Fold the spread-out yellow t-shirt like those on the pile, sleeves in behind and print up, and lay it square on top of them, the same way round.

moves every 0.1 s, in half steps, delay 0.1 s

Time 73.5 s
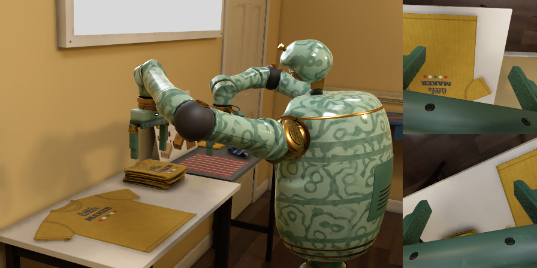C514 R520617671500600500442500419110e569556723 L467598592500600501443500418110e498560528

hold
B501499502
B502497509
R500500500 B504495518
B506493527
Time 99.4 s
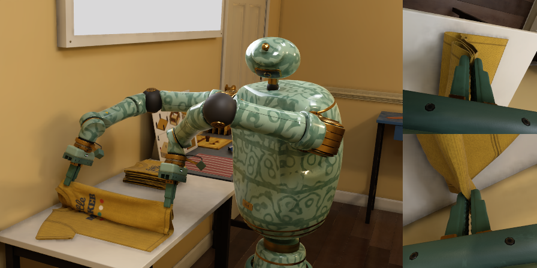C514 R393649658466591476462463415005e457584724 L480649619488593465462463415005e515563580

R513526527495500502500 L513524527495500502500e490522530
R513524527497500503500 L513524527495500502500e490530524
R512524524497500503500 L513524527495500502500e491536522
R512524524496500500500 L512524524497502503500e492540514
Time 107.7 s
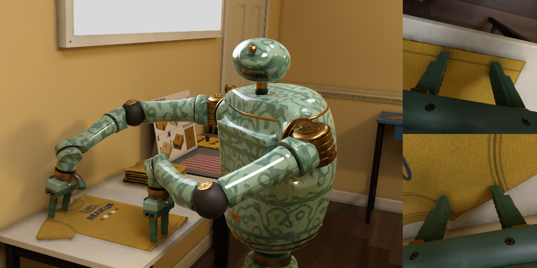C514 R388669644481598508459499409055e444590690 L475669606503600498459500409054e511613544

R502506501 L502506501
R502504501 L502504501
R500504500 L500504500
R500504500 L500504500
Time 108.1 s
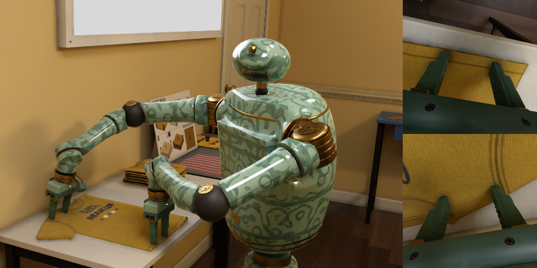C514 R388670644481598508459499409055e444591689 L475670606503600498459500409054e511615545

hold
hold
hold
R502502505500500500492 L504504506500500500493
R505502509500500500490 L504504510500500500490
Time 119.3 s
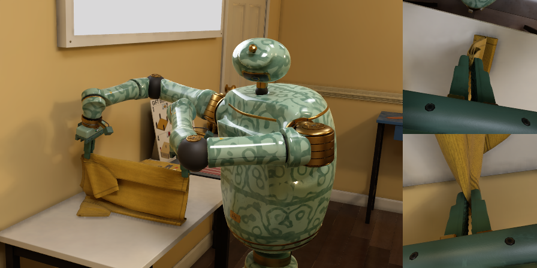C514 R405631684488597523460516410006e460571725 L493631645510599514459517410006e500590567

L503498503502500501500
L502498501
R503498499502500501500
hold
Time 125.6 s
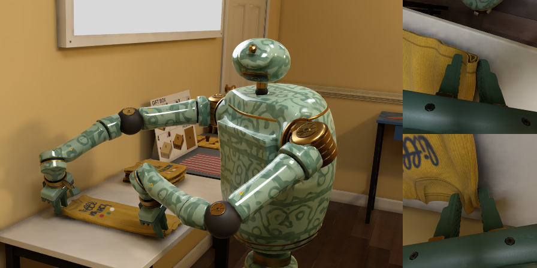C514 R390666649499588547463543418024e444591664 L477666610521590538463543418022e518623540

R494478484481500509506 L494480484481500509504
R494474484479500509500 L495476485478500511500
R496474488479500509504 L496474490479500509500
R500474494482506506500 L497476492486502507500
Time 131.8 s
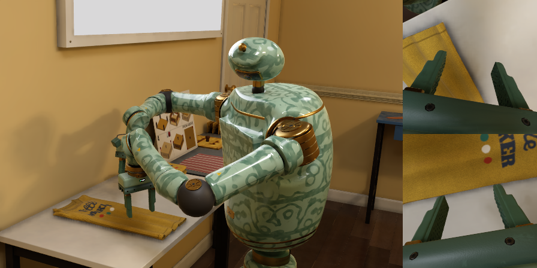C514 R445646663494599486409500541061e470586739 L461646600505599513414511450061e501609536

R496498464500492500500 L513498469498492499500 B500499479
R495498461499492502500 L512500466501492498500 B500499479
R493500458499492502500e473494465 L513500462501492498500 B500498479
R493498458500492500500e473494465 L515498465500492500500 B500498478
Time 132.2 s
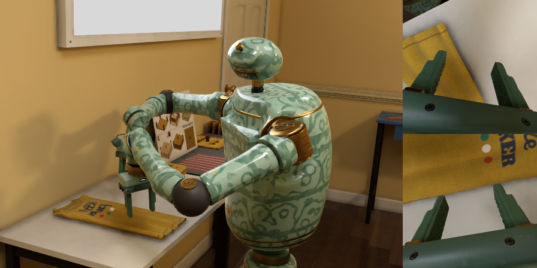C514 R445646663494599487409500541061e471587738 L461646600505599513414511450061e498608535

R495498459500490500500 L515498465500490500500 B500498478
R496500457500490500500 L513500462500490500500 B499498477
R494500456500490500500 L513500462500492500500e523504471 B499498477
R494498456500490500500 L515498463500492500500e524504469 B500498476
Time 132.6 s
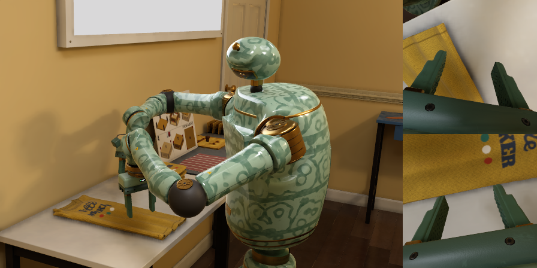C514 R445646663494599487409500541061e472586738 L461646600505599513415511449061e496608532

R492498456499490502500 L515500463500490500500e525500467 B500498476
R492500456499492502500 L513500462500490500500e525498467 B500498476
R495498455500492500500 L515498459500490500500e525496467 B500498476
R495498455500490500500 L516498461498490499500e526496468 B499498476
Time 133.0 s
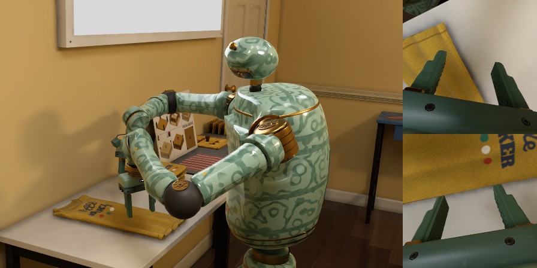C514 R445646663494599487409500541061e474587737 L461646600505599513414511450061e494608531

R494498452498490499500 L514500460498490499500 B499498475
R495498455498490499500 L516500461500490500500 B500499475
R495500455500490500500 L516500461500490500500 B500499476
R493500454499490502500 L515500459501490498500 B500498476
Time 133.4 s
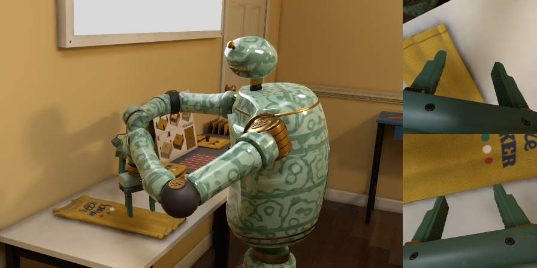C514 R445646663495599487409501541061e476587736 L462646600505599513414511449061e492608530

R493498454499490502500 L515498459501490498500 B500498475
R495498455500490500500 L516498461500490500500 B499498475
R494500452500490500500 L514500460500490500500 B499498475
R495498455499490502500 L514500460500490500500 B500498476
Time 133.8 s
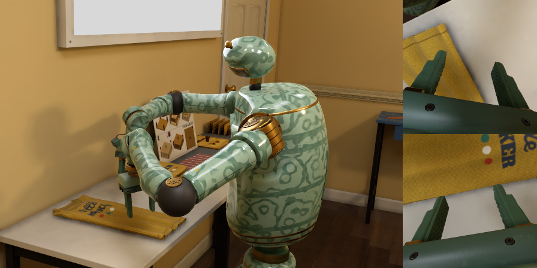C514 R445646663495599487409501541061e479587735 L461646600505599513415511449061e490606528

R494498456500490500500 L516498461498490499500 B500498476
R494500456500490500500 L515498463498492499500 B500498476
R495500455500490500500 L515498463500492500500 B500498476
R494498456499490502500 L513500462500490500500 B500498477
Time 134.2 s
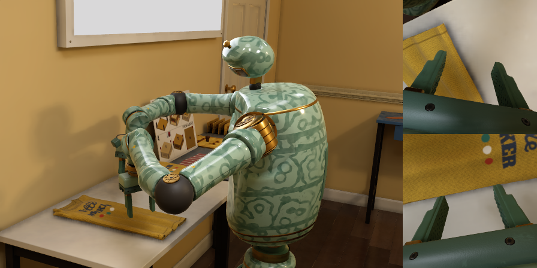C514 R445646663495599487409500541061e482587733 L461646600505599512414511449061e488604528

R494498456499492502500 L513500462500490500500 B499498477
R494498456500492500500 L515500465500490500500 B499498477
R496498457500490500500 L515498465500492500500 B500498478
R495498461500492500500 L513498464500492500500 B500498479
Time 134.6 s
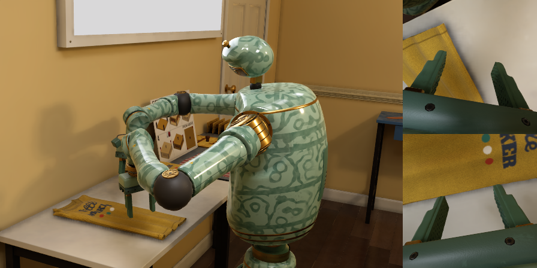C514 R445646663494599487409500541061e486586731 L462647600505599513415511449061e488601527

R493500460500492500500 L515500465501492498500 B500499479
R495498461499492502500 L514498467500492500500 B500499479
R496498462499492502500 L513498469500492500500 B500498480
R495500465500492500500 L512500470498492499500 B499498481
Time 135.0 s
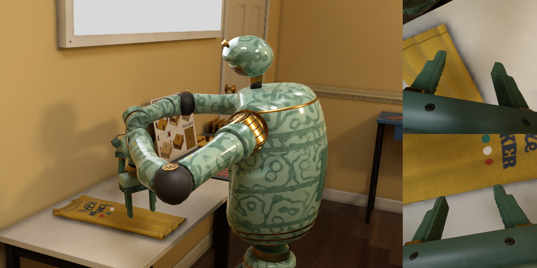C514 R445646662494599487409500541061e489586729 L461646600505599513414511449061e488597526

R495500465500492500500 L512500470498492499500 B499499481
R497498466500492500500 L512500470500492500500 B500499482
R497498466500494500500 L510498470500492500500 B500499483
R495500470499494502500 L509498473500494500500 B500498483
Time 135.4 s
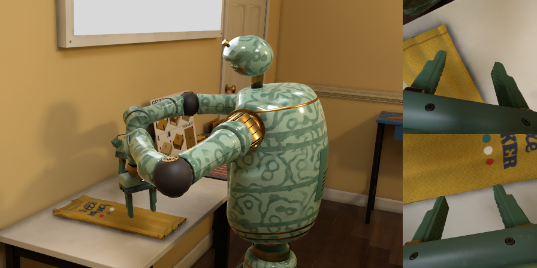C514 R445646662495599487408500540061e492586726 L462646600505599513415511449061e488592526

R497498471499494502500 L511498474500494500500 B500498484
R496498472500494500500 L510498476500494500500 B500499485
R496498472500494500500 L510500476500494500500 B500499485
R496500472500494500500 L509500478500494500500 B500499486
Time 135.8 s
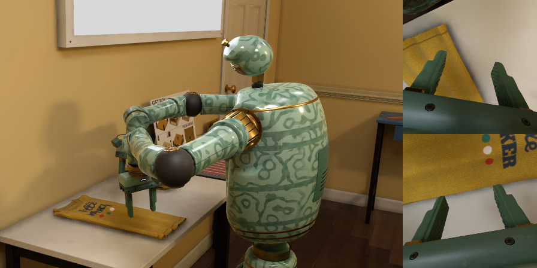C514 R445646663494599487409500541061e495586724 L462646600505599512415511449061e488587526

R497500477500494500500 L508498482500496500500 B499499487
R498500480500496500500 L508498482500496500500 B499499488
R498498480499496502500 L508500482500496500500 B500499489
R499498480499496502500 L507500483501496498500 B500499490
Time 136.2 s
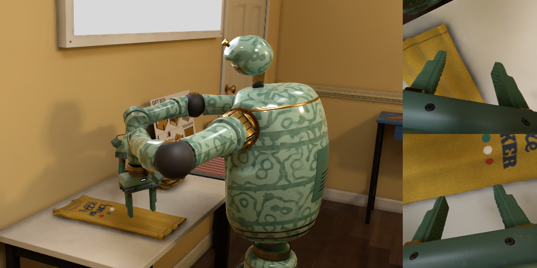C514 R445646663495599487409500541061e497586722 L462646600505599513414511449061e488582527

R498500484500496500500 L506500485501496498500 B500499491
R498500484500496500500 L506498485500496500500 B500500492
R500498485 L505498489 B500500492
R498498488500498500500 L505500489500498500500 B500499493
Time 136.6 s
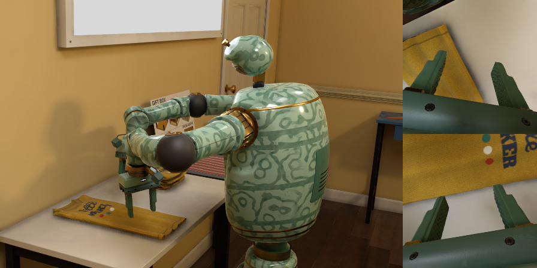C514 R445646663494599487408500540061e499586720 L462646600505599513415511449061e489578528

R499498491 L503500493 B500499495
R500500494500498500500 L502498494500498500500 B500500496
R499500493 L503498493 B500500496
L502500494500498500500
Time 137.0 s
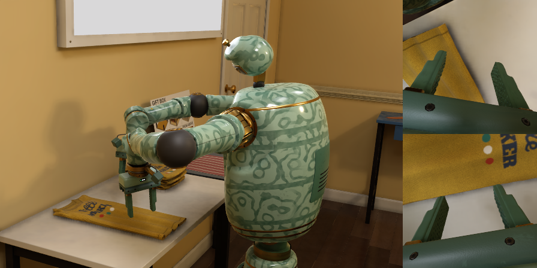C514 R445646663494599487409500541061e500586720 L461646600506599513414511450061e489576529

R501498498 B500500499
hold
L501498498
hold
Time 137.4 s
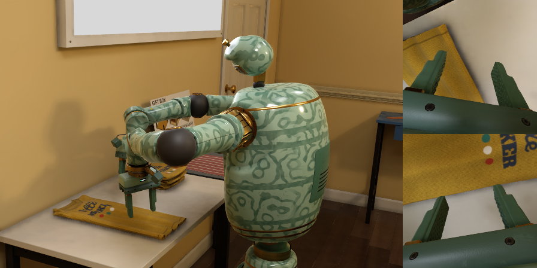C514 R445646663494599487409500541061e500586719 L461646600506599513415511449061e489576529

hold
hold
L497500503500502500500
R500502500 L492500508500504500500
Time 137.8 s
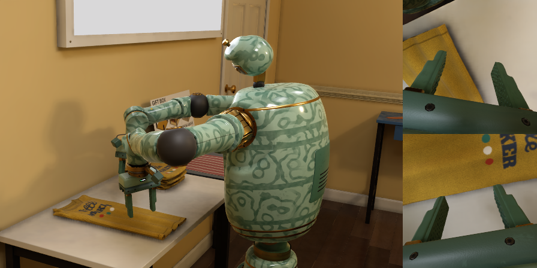C514 R445646663494599487409500541061e500586719 L461646600506599513414511449061e489576529

R500504500 L486500514500508500500
R500506500 L477500519501510503500
R500508500 L470500525501514503500
R500510500 L466500529501518503500
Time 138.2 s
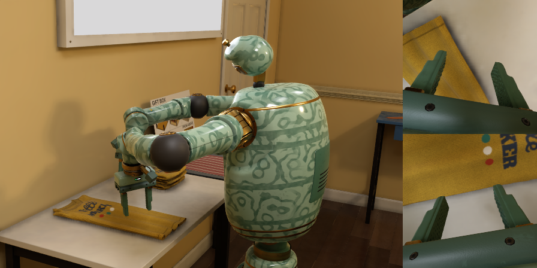C514 R445647663494599487409500541061e500586719 L457647603506599513411511455061e485579530

R500512500 L463502532501520503500
R500512500 L462504534501520503500
R502514501 L459506535500522504500
R502514501 L459508537502526505500
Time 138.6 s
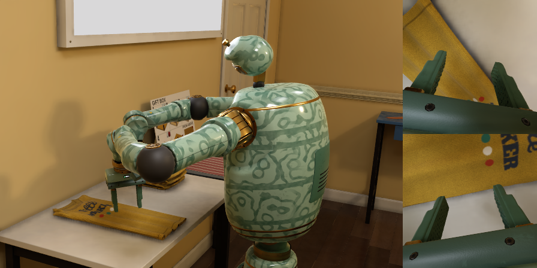C514 R445650663494599487409500541061e500588719 L449647610506599513405510470061e477588536

R500514500 L461510538502526505500
R498516499 L461512536500526504500
R500516500 L465514533500528504500
R500518500 L467514532503528503500
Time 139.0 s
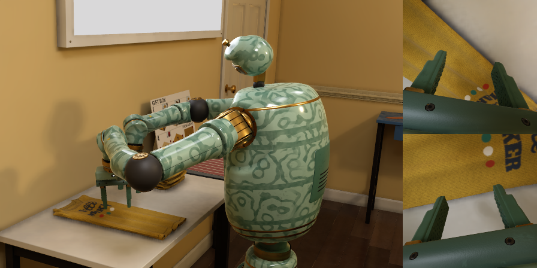C514 R444654663494599487409500541061e500590718 L440650619506599512401507490061e469597545

R500516500 L473516530503528503500
R500516500 L475520529502528505500
R500516500 L477522523502526505500
R500514500 L483522521502524505500
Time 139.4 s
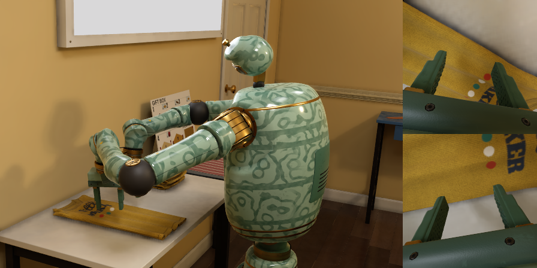C514 R444658663494599487409500541061e501592717 L434654625506599513401505512061e464603553

R500514500 L486520518500524504500
R499512502 L489520515501522503500
R499512502 L493520512501520503500
R500510500 L495518511501518503500
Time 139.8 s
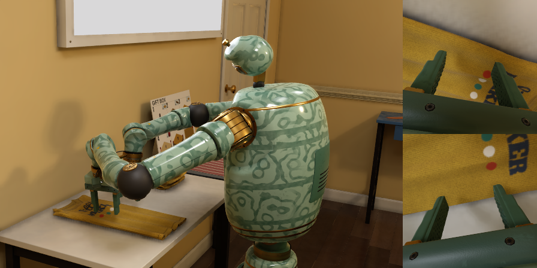C514 R444661663494599487409500541061e501594717 L431659629506599513404502529061e462608558

R501508498 L497516507501514503500
R500506500 L498514506501512503500
R502504501 L500508504501508503500
R502502501 L501504503502504501500
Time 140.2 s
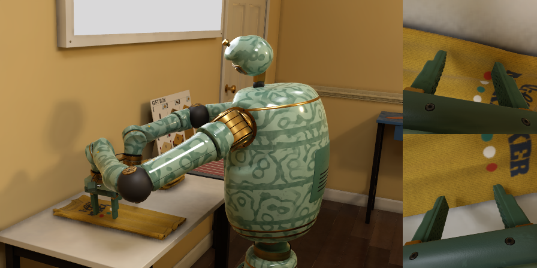C514 R444663663494599487409500541061e501595716 L430663630506599513408500539061e462610560

L502500501500502500500
L500500500
hold
hold
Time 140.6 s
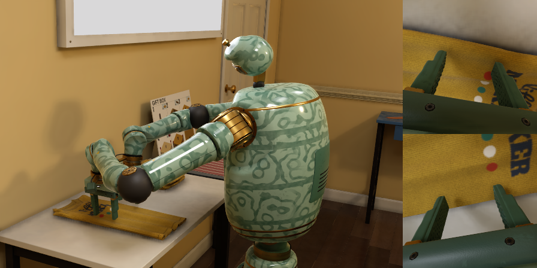C514 R444663663494599487409500541061e501596716 L430663631506599513409500541061e462611560

R501508498 L503506499
R501516498 L503514499
R500518500 L500516500
R502516501 L500514500
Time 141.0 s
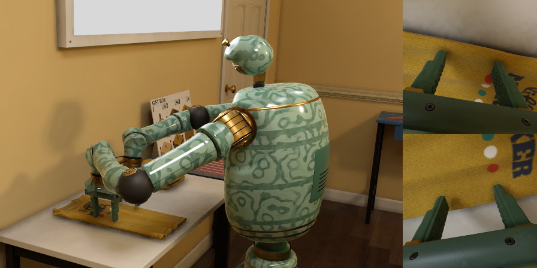C514 R444666663494599487409500541061e501597715 L430666631506599513409500540061e462612560

R503514499 L502514501
R500514500 L502512501500500500497
R500512500 L500510500
R500508500500500500497 L500508500
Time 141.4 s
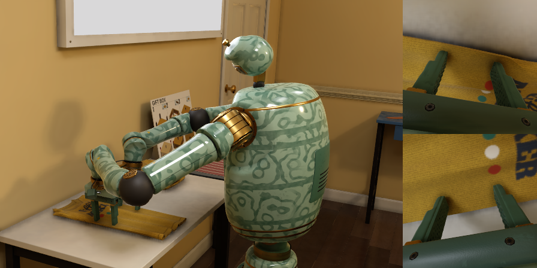C514 R444669663494599487409500541061e501599715 L430669631506599512409500540058e463613561

R502504501 L502504501
R503502499 L502502501
R500502500
L501500498500500500503
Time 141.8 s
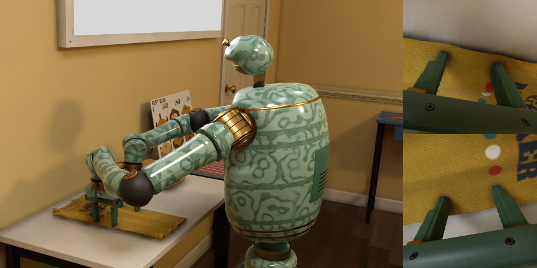C514 R444670663494599487409500541058e502600714 L430670631506599512409500541058e463614561

hold
R502500501500500500503 L502500501
L502500501500500500497
L500500500
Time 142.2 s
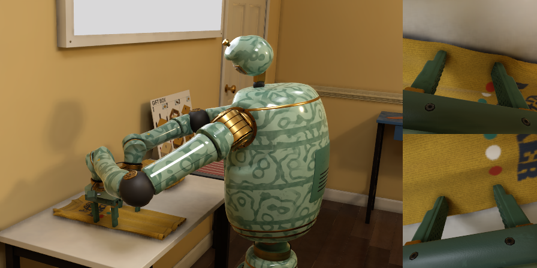C514 R444670663494599487409500541061e502600714 L430670631506599512409500541061e463614561

R500498500500500500497
hold
hold
hold
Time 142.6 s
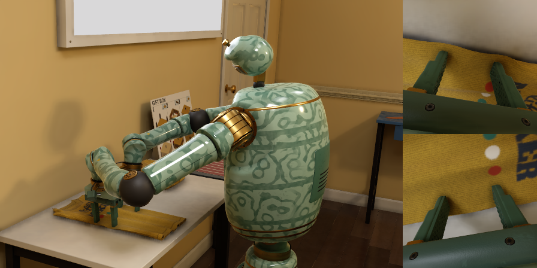C514 R444670663494599487409500541058e502600714 L430670631506599512409500541058e463614561

R501502498 L502502501500500500503
hold
R502502501 L500502500500500500497
R502500501500500500503
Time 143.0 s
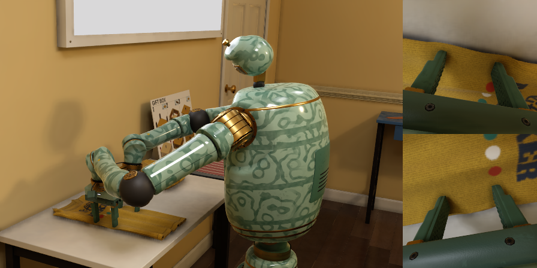C514 R444671663494599487409500541058e502600714 L430670631506599512409500541060e463614561

hold
R500500500
R500500500500500500497
hold
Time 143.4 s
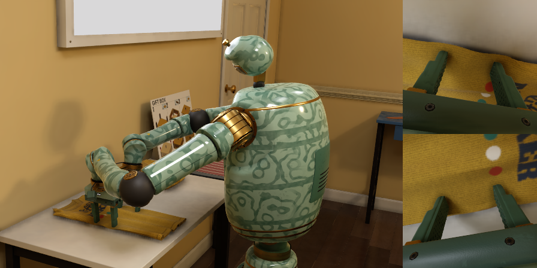C514 R444671663494599487409500541060e502600714 L430670631506599513409500541058e463614561

L502502501500500500503
hold
hold
L501502498500500500497
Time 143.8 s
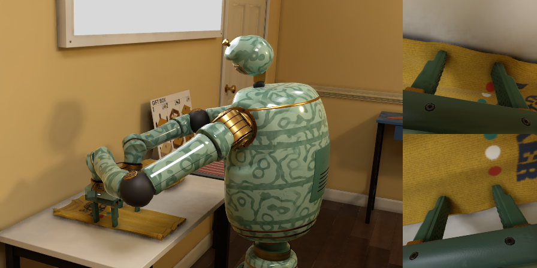C514 R444671663494599487409500541058e502600714 L430670631505599513409500541060e463614561

hold
R500502500500500500503
hold
R502502501
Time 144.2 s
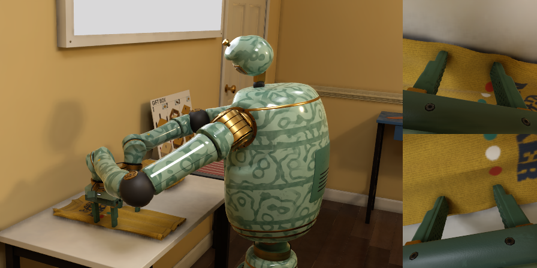C514 R444671663494599487409500541060e502600714 L430670631505599513409500541057e463614561

R502502501500500500497
L500500500500500500503
hold
hold
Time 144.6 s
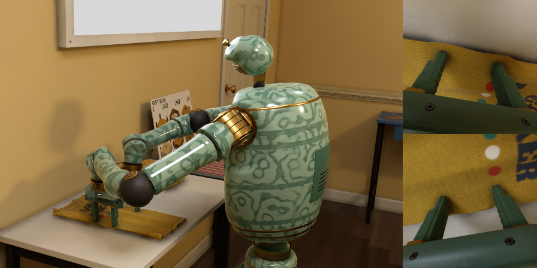C514 R444671663494599487409500541057e502600714 L430670631505599513409500541060e463614561

L502502501500500500497
hold
R500500500500500500503
L500502500501500498509
hold
R500502500500500500497 L500500500500500500500
